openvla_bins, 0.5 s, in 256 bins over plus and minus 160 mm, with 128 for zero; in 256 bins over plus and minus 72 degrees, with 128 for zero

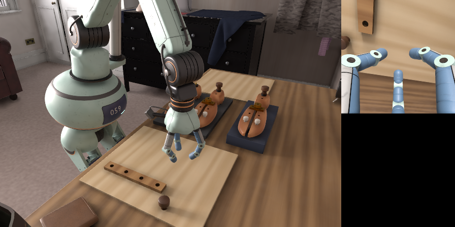R 31 112 706, 1 87 50, 72 -35 60, 43, tips 0 -29 147, 26 15 147, -25 15 146. Base. Camera 538, 0 -87 -49

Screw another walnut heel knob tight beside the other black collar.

99 171 69 127 98 111 77 128 128 128 128 128 128 128 128 128 128 128 128
